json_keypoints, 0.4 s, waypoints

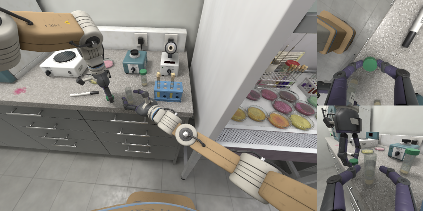R 510 168 54, 64 76 -12, 77 -64 0, 46, tips 0 -32 146, 0 31 147. L 511 271 34, 0 0 -100, 80 60 0, 29, tips 0 23 145, 0 -23 146. Camera 99 8 481, 65 5 -76, 8 -100 0
{"right": {"points": [433.7, 76.7, 67.6, 485.3, 188.9, 53.4, 535.5, 146.7, 53.7], "thumb": [0.0, -31.6, 146.3], "index": [0.0, 30.5, 146.9]}, "left": {"points": [511.4, 270.8, 153.5, 530.8, 285.2, 33.5, 491.9, 255.9, 33.6], "thumb": [0.0, 22.7, 145.4], "index": [0.0, -22.6, 146.4]}}

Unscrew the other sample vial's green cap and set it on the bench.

{"right": {"points": [414.8, 55.2, 75.0, 466.3, 167.7, 61.0, 516.9, 125.0, 61.2], "thumb": [0.0, -32.6, 146.3], "index": [0.0, 31.7, 146.8]}, "left": {"points": [511.7, 269.3, 134.9, 525.3, 280.0, 15.0, 498.0, 259.5, 14.9], "thumb": [0.0, 11.6, 142.2], "index": [0.0, -4.7, 140.5]}}
